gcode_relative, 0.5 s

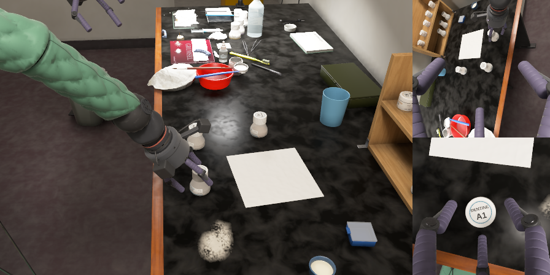R 677 1 42, 51 14 -85, 64 -72 27, 73. L 500 248 331, 55 -58 -60, -81 -54 -22, 102. Camera 635 -721 684, 7 80 -59, 100 -9 0

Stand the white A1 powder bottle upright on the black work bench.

T1 G91 G1 X-13.8 Y-4.1 Z24.7
